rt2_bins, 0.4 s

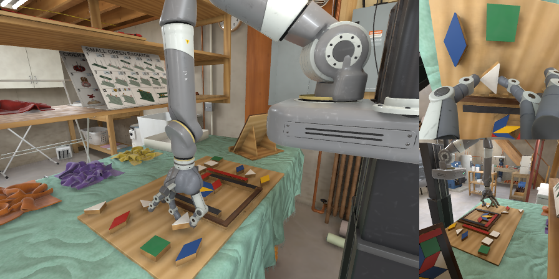R 404 146 851, 5 0 -100, 100 -1 5, 38, tips 0 -32 176, 30 116 164, 0 29 178, -30 116 164. Base. Camera 37 599 1259, 50 -83 -26, -86 -51 -2

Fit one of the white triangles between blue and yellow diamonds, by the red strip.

0 150 78 149 128 127 123 216 128 128 128 128 128 128 128 128 128 128 128 128 128 128 128
